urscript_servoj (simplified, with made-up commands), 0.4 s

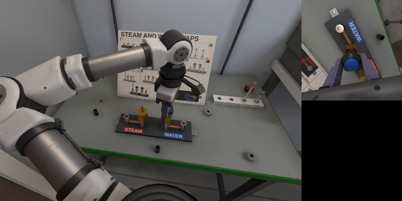R joints -68 104 72 128 68 95 42, 591 4 127, 1 0 -100, -96 26 -1, 39. Torso joints 572. Base. Head 8 46. Camera 247 12 516, 69 10 -72, 15 -99 0
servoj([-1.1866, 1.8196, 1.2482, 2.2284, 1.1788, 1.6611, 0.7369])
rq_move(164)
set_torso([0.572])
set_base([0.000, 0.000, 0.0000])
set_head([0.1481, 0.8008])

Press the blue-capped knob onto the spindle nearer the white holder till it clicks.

servoj([-1.1853, 1.8112, 1.2678, 2.2356, 1.1917, 1.6520, 0.7362])
rq_move(185)
set_torso([0.570])
set_base([0.000, 0.000, 0.0001])
